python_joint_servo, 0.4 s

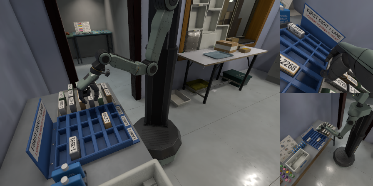R joints 48 10 109 -5 -84 8, 450 -400 132, -1 3 -100, 56 -83 -3, 21, tips 19 28 148, 20 84 150, 8 52 88, -13 49 79. Torso joints 730. Base. Camera 1047 -25 587, -84 -12 -54, -13 99 -1
arm.servo_j([0.831, 0.183, 1.899, -0.082, -1.472, 0.133])
arm.gripper.move(0.021)
arm.move_thumb(0.019, 0.028, 0.148)
arm.move_index(0.020, 0.084, 0.150)
arm.move_middle(0.008, 0.052, 0.088)
arm.move_ring(-0.013, 0.049, 0.079)
torso.move(0.730)
base.move(0.000, 0.000, 0.000)

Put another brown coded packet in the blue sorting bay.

arm.servo_j([1.031, 0.243, 1.807, 0.035, -1.417, -0.053])
arm.move_middle(0.008, 0.052, 0.089)
arm.move_ring(-0.013, 0.049, 0.080)
